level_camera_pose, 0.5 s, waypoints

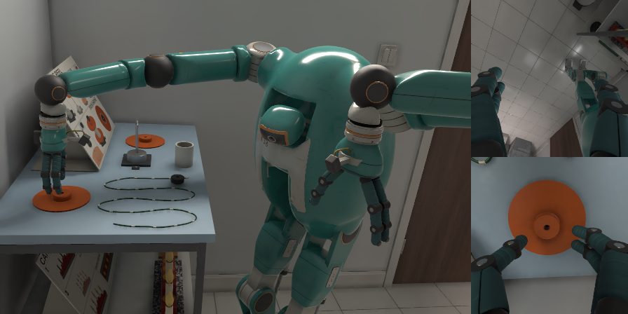R -409 501 984, 0 100 0, 14 0 -99, 63, tips 0 -41 146, 12 39 146, -12 39 146. L 232 368 676, 0 100 0, -61 0 79, 126, tips 0 75 145, 12 -74 147, -12 -74 147. Base. Camera 554, 3 37 93, 100 -9 0
R398625496500600500514500401063t500500500i500500500m500500500 L558592419500600500439500579126t500500500i500500500m500500500 B500500500

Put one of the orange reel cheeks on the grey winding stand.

R399634497499600500514500401063
